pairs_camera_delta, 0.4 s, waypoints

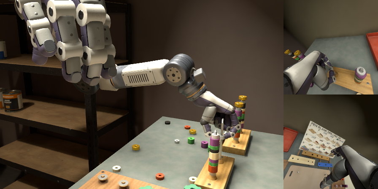R -73 -34 258, 0 97 25, 69 18 -70, 96, tips 15 -12 123, 21 106 124, 4 106 125, -13 107 122, -28 104 102. L 214 123 717, 5 100 -2, -99 4 -16, 4, tips 18 -33 106, 19 -59 108, 7 -45 63, -10 -43 56, -22 -41 51. Camera 387, 0 -97 -25

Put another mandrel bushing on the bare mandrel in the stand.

R: position x=-1 y=+1 z=+0 rotation rx=+0.0 ry=+0.2 rz=+0.1 | L: position x=+0 y=+50 z=+14 rotation rx=-4.7 ry=+0.2 rz=-1.3 grip=-4 thumb thumb_x=+0 thumb_y=-4 thumb_z=-2 index index_x=+1 index_y=+6 index_z=-3 middle middle_x=+0 middle_y=+0 middle_z=+0 ring ring_x=+0 ring_y=+0 ring_z=+0 little little_x=+0 little_y=+0 little_z=+0
